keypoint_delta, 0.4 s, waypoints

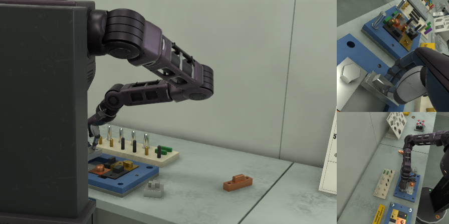R -235 472 1373, 0 100 0, -87 0 50, 7, tips 13 27 104, 20 46 105, 5 47 105, -9 35 47, -18 35 43. Base. Camera 1371, 1 25 97, 100 -3 0

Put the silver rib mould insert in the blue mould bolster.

R500501493490501515502500509t501516494i498492497m499491496r500500500l500500500 B500500500
